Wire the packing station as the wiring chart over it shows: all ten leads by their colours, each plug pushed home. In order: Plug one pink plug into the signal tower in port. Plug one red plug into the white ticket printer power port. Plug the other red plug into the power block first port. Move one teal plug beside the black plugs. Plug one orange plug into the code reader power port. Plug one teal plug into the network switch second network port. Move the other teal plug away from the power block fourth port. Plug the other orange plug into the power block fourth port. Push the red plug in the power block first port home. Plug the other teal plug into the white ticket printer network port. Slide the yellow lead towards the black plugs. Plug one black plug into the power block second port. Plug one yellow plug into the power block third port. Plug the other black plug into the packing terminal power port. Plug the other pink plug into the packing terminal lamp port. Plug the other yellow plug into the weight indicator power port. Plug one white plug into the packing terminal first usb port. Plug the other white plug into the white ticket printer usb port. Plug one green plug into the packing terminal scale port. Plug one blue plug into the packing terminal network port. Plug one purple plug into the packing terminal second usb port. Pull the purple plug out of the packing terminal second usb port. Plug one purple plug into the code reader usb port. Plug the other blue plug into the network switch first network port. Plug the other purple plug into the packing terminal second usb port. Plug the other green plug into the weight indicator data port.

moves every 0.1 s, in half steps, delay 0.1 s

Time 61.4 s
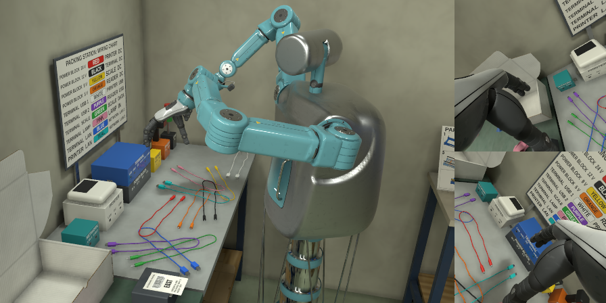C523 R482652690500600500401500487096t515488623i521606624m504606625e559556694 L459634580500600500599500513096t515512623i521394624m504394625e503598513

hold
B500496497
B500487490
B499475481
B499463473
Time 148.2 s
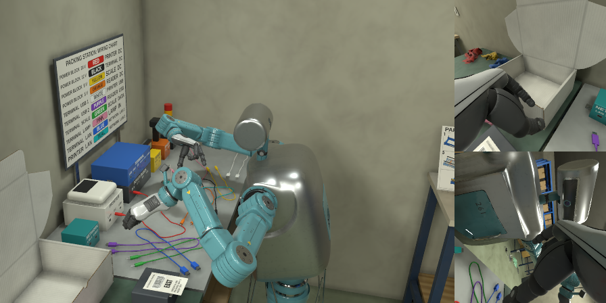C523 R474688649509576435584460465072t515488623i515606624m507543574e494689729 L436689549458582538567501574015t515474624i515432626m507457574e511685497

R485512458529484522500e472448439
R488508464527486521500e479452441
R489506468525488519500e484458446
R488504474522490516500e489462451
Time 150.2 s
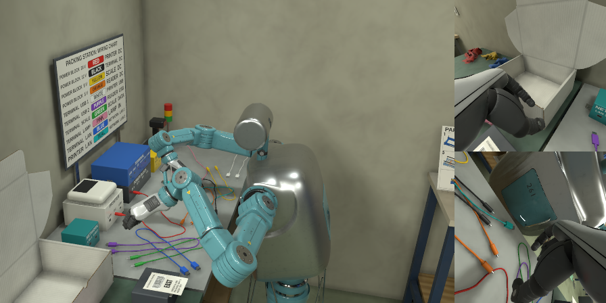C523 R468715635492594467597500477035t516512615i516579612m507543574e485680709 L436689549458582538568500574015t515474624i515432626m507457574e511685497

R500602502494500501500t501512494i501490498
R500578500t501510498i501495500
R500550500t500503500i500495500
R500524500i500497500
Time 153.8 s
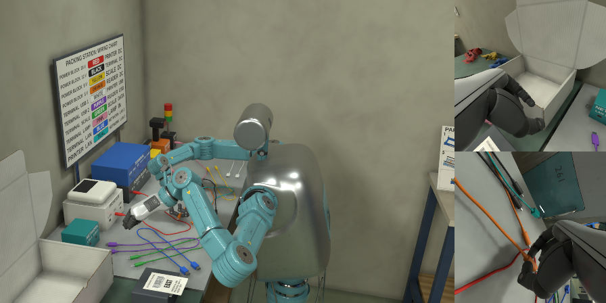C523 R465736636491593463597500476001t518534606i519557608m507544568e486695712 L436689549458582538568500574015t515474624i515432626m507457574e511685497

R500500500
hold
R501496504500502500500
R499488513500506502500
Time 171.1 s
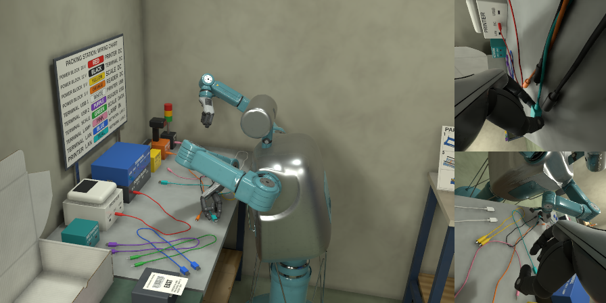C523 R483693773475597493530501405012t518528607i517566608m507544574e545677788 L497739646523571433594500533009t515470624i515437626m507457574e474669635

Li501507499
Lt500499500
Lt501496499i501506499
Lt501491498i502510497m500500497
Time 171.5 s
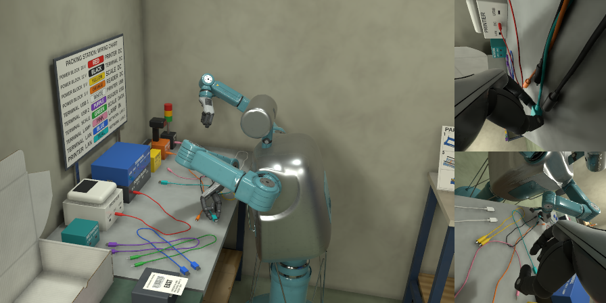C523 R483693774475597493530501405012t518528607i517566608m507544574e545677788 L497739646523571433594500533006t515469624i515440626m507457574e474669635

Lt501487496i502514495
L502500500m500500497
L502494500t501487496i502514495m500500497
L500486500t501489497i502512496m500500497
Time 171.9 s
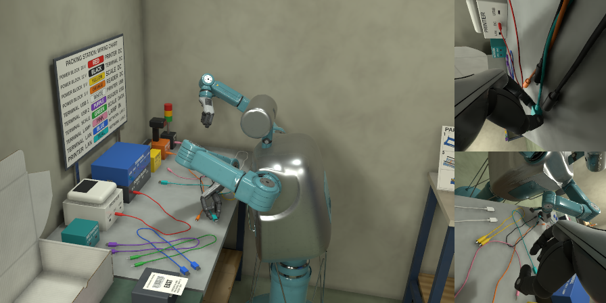C523 R483693774475597493530501405012t518528607i517566608m507544574e545677788 L497739646523571433594500533004t515468624i516441626m507456571e474669635

L500470500t500493498i501508498m500500497e505472493
L500462500t501494498i501506498m500500497e508460492
L500472500i501507498m500500497e506468492
hold
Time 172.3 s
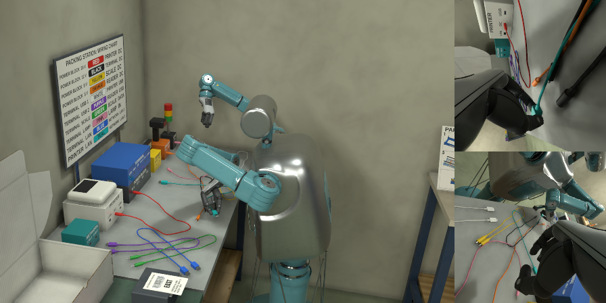C523 R483693774475597493530501405012t518528607i517566608m507544574e545677788 L497733646523571434594500533005t515469624i516441626m507456567e475664634

L500498500
hold
hold
hold
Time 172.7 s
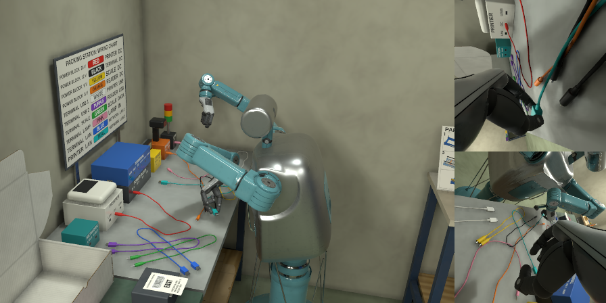C523 R483693774475597493530501405012t518528607i517566608m507544574e545677788 L497732646523571433594500533005t515469624i516441626m507456566e476663634

hold
L493486497
L483472496e502470483
L468456493500506500500e508452474
L457448491500512500500e510442463
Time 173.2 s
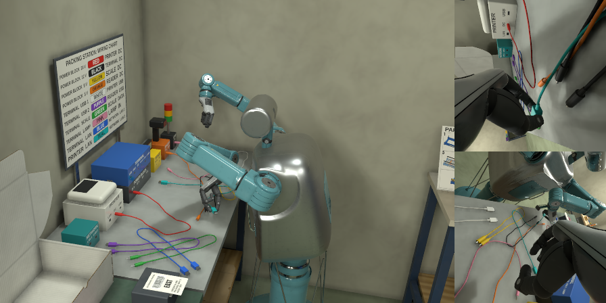C523 R483693774475597493530501405012t518528607i517566608m507544574e545677788 L496729645523571433594500533005t515469624i516441626m507456566e476660632

L448450489500522500500e507450457
L442458488500530500500e506454454
L442466486500534500500t500493499e512452454
L440470487500538500500t500491498i501509497m500499499e523444456
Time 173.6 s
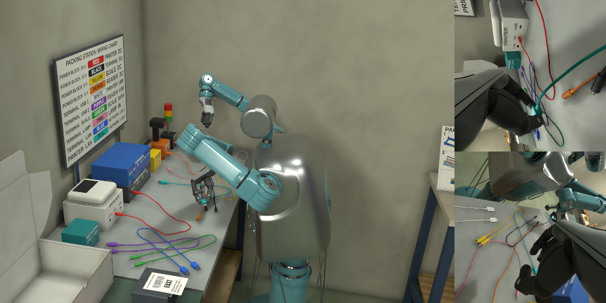C523 R483693773475596493530501405012t518528607i517566608m507544574e545677788 L483718643511571431599500516005t515469624i516441626m507456566e478647621

L438470487500540502500t501490498i502510497m500499498e524446452
L440468487500538502500t501488497i502511497e514462444
L440472487500538500500t501487496i502512496
L440472487500538500500t501486496i502514495m500500499
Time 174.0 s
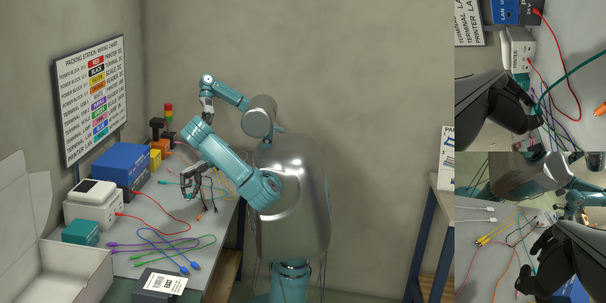C523 R483693774475596493530501405012t518528607i517566608m507544574e545677788 L470712640491571430599500488005t515468624i516441626m507455564e481639609

L439470485500538502500
L441472483502538502500
L443476476502540500500
L446482469500540500500e499518396
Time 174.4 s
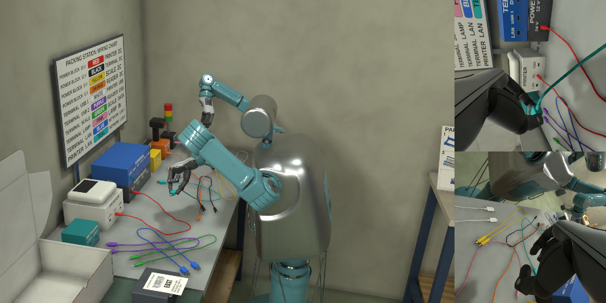C523 R483693774475596493530501405012t518528607i517566608m507544574e545677788 L456706637472572436592500461005t515468624i516442626m507455563e481638591

L452488458500538502500
L457496446500538500500
L460498441500538500500e519560367
L462500439502538502500e529580362
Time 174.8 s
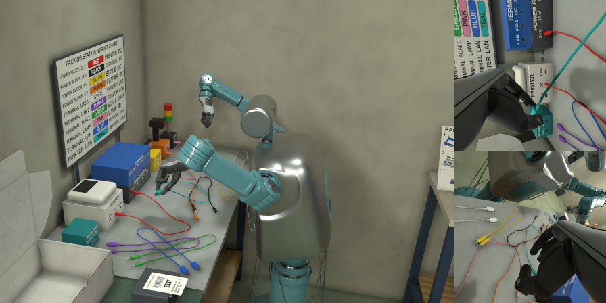C523 R483693774475596493530501405012t518528607i517566608m507544574e545677788 L446704629457571445579500439005t515468624i516442626m507455563e482643572

L459502437502538500500e540594368
L459500435500538500500e553598381
L457506438500538500500e560592403
L457514444500538500500e563576422
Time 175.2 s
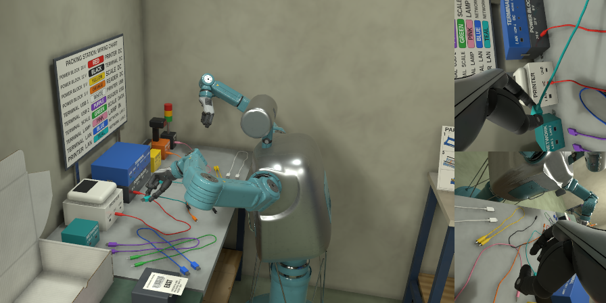C523 R483693773475596493530501405012t518528607i517566608m507544574e545677788 L437704617444572459559501419005t515468624i516442626m507455563e490662545

L457524452500538500500
L456534459500538502500
L453542463500540502500
L454546467500540500500
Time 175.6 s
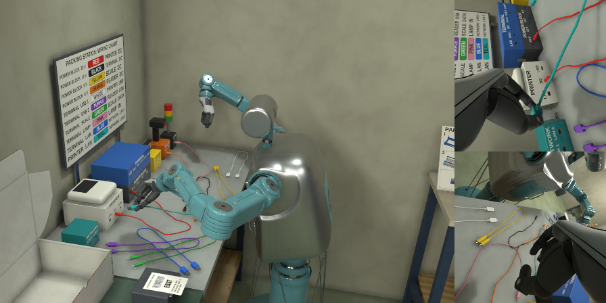C523 R483693774475596493530501405012t518528607i517566608m507544574e545677788 L428709607435572477535501406005t515468624i516442626m507455563e501675533

L454548467500538500500
L452546468500538500500
L449546466500538500500
L450546468500538502500
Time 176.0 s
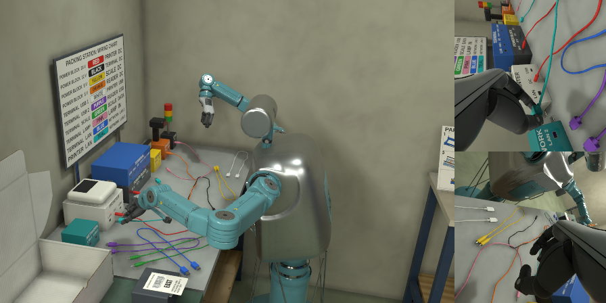C523 R483693774475597493530501405012t518528607i517566608m507544574e545677788 L418719601431573496507502400005t515468624i516442626m507455563e504680531

L453546474500534502500
L457546481500530502500t502488497i502512496
L467538489500520502500t502492498i501508497
L476526495500510502500t502494498i501506498
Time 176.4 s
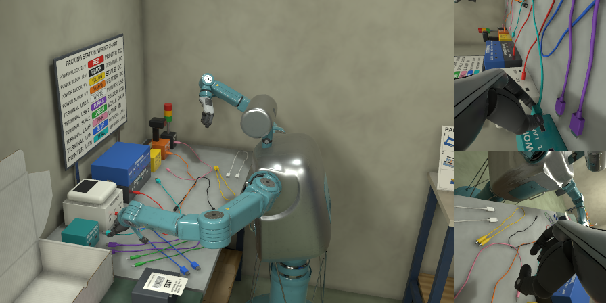C523 R483693774475597493530501405012t518528607i517566608m507544574e545677788 L407730595432572515481502402005t515468624i516442626m507455563e495684536

L487512499t501494498m500500501
L496504501t500494498
Lm500500502
hold
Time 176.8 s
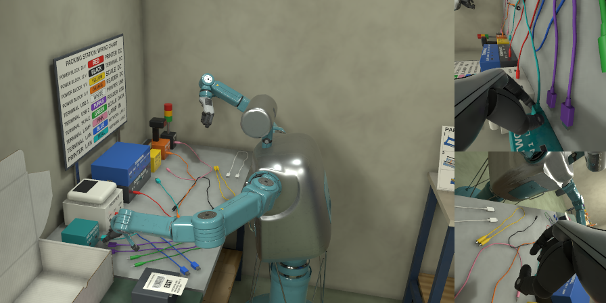C523 R483693774475597493530501405012t518528607i517566608m507544574e545677788 L404733595432572517479502402005t517468624i516441626m507455564e493684537

hold
hold
L500500500500502500500
hold
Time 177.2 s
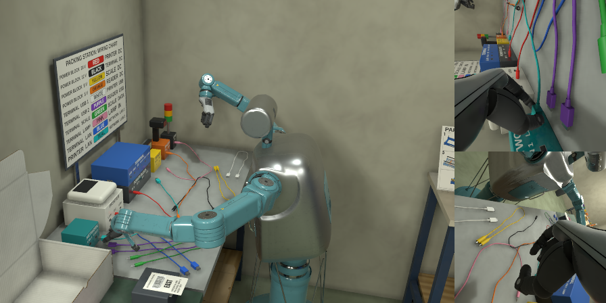C523 R483693774475597493530501405012t518528607i517566608m507544574e545677788 L404733595432572517478502402005t517468624i516441626m507455565e493684537

hold
L497500503500502500500
L493502504500504500500
L491502504500504500500t498494499i501507498
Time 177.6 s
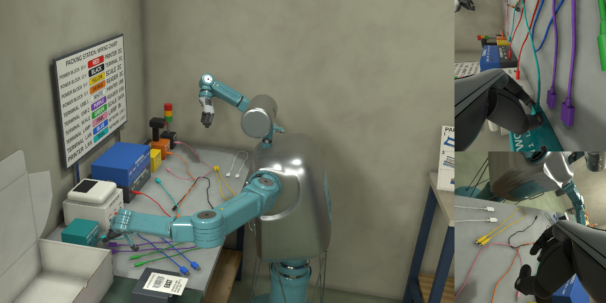C523 R483693773475597493530501405012t518528607i517566608m507544574e545677788 L404733595433572518477502403005t517468624i516441626m507455565e493684537

L492500502
L494500501
L494500501
L492500502496504499500
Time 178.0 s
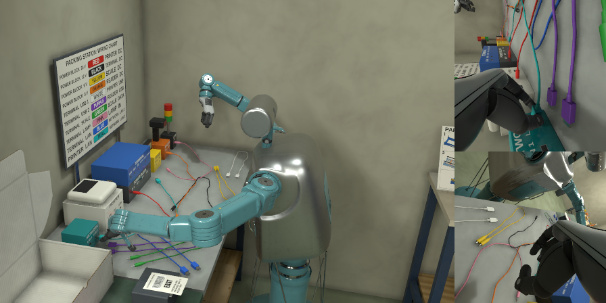C523 R483693773475597493530501405012t518528607i517566608m507544574e545677788 L402733596433572519475502403006t515468624i516441626m507455565e491685539

L492500500494508499500t500493498i501508498
L492500500496506501500t500492498i501509498
Lt501491497i502510497m500500499
Lt500490497i502512496m500500498
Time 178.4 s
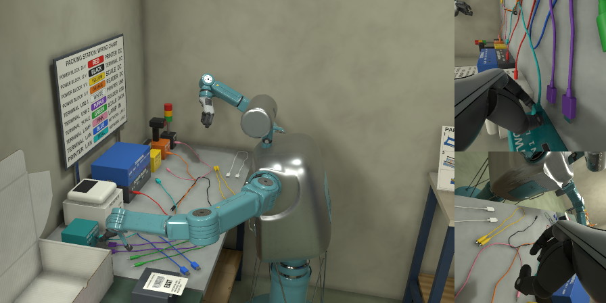C523 R483693773475597493530501405012t518528607i517566608m507544574e545677788 L402733596434572519472500404005t516468624i516441626m507455565e489684540

Lt500488496i502513495
Lt500486496i502514495
hold
L502500500500500500500
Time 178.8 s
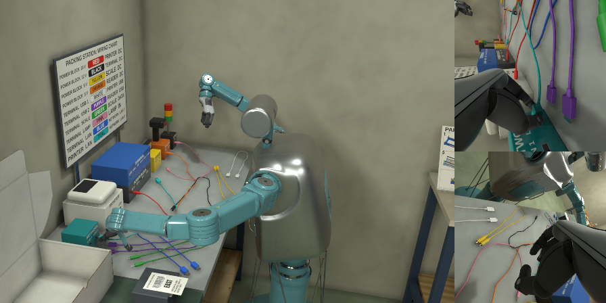C523 R483693773475597493530501405012t518528607i517566608m507544574e545677788 L401733596434572519472500404005t516468624i516442626m507455563e489684540

L506500499500502500500t500487496
L510500498t501489497i502512496
L510500498t500493498i501508497
L506500499t500494498i501506498
